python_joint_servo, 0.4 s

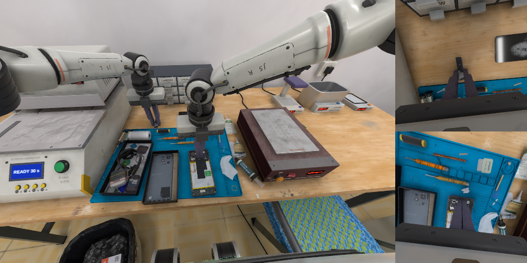R joints 120 12 -124 101 -64 60 71, 425 -36 23, 3 1 -100, 4 -100 -1, 0. L joints 105 13 -123 55 -62 72 35, 617 145 13, 6 0 -100, 0 -100 0, 15. Torso joints 198. Base. Head -5 46. Camera 150 -7 418, 70 -6 -72, -9 -100 0
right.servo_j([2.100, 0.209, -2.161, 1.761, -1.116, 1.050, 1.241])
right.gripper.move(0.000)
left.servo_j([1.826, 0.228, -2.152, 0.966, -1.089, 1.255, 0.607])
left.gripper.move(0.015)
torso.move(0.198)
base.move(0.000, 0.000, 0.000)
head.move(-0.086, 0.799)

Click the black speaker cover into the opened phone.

right.servo_j([2.096, 0.209, -2.163, 1.762, -1.116, 1.047, 1.241])
right.gripper.move(0.005)
left.servo_j([1.827, 0.231, -2.151, 0.965, -1.090, 1.255, 0.603])
left.gripper.move(0.000)
